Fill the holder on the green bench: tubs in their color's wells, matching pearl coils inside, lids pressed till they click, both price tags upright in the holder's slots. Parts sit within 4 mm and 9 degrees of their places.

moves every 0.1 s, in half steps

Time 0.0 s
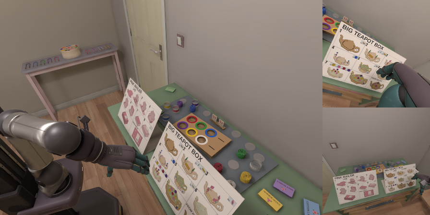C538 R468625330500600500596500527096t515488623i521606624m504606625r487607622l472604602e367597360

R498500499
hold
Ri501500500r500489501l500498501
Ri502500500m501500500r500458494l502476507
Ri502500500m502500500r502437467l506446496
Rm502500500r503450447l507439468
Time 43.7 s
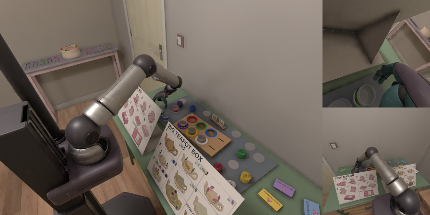C538 R488685487500600500408500539059t515510624i524584625m506584625r490540566l478539560e479579421

R500496496
hold
hold
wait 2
R498516496e495514509
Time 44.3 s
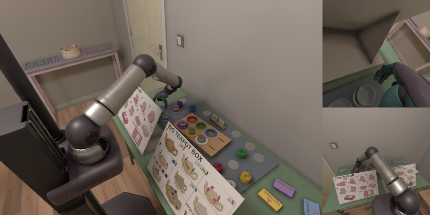C538 R488685487500600500408500539059t515510624i524584625m506584625r490540566l478539560e479578421

R498534496t500501500
R498546496t500505500i500498500m500498500l501500499
R498542499t500503500i500497500m500497500l501500500
R499528497t500504500m500498500l500500499
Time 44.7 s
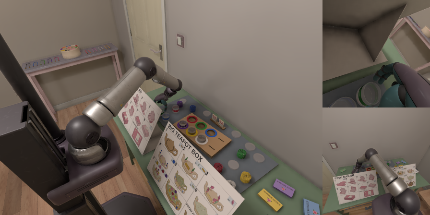C538 R488691487500600500408500539055t515513624i524583625m506582625r490540566l479539559e479583422

R499512497500500500500t500499500i500499500m501500500l500501500
Rt500499500i500499500m500499500l500501500
Rt500504500i500494500m500494500
Ri500490500m500490500
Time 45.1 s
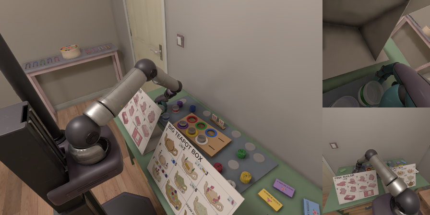C538 R488693487500600500408500539052t515513624i524580625m506580625r490540566l479540559e479584423

Ri500495500m500495500l500499500
Rt500499500m500495500
Rt500505500i500499500m500500499
Rt501510498i500496499m500498499r500500498l501501498
R499496497t501515498i499494499m500496499r500500497
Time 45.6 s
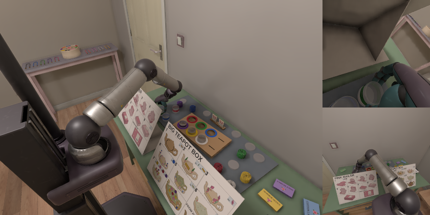C538 R488693487500600500408500539044t515517625i524575625m506575625r490540565l478539559e479584423

R499480497500502500500t501512498l501501497
R500460496500504500500t501512498i499491499m500493499r500500497
R507428492500508500500r500500497l500500498
R520408486500512500500l500500498
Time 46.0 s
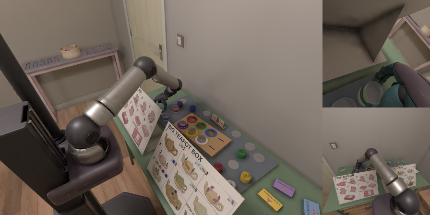C538 R488688486500600500409500541042t515517624i524575625m506574625r490540562l479540556e479580421

R547414470500516500500i499493499r500500497l500500498
R578440452500518500500
R601470436500522500500t500513498r500501497l500501498e535482460
R613486431500524500500
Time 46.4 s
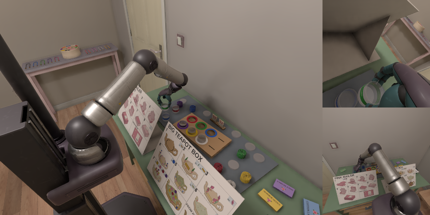C538 R499677480500600500413500550042t515517624i523575625m506574625r490540559l478540554e482572415

R616494430500524500500
R616496430500526500500i500493499r500501498l500501498
R617498429500526500500
R617498429500526500500
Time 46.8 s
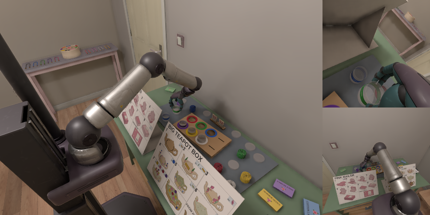C538 R518676469500600500421500562042t515517624i524574625m506574625r490542556l478542551e489572408

R618500427500524500500t501513498r499502499
R617500429500524500500
R617500429498522499500e542540462
R614504429498522499500e541548464
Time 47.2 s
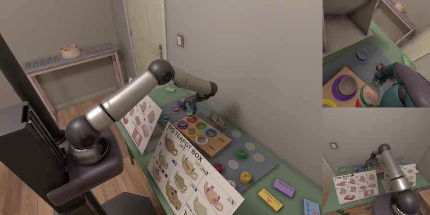C538 R537676458499600500431500572042t515517624i524574625m506574625r490543556l478542551e497577400

R603518437501518498500e540560470
R585536447501516498500
R555546465
R527544481
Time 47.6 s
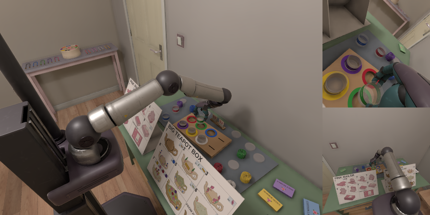C538 R552681449500600500438500578042t515517624i524574625m506574625r490543556l478542551e503587395

R508530493
hold
R498504499
hold
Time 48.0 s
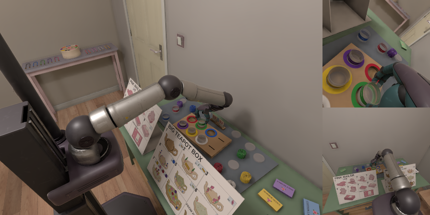C538 R553685448500600499438501579042t515517624i524574625m506574625r490543556l478542551e504590395

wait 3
R497498498t502513498
hold
hold
R498498499
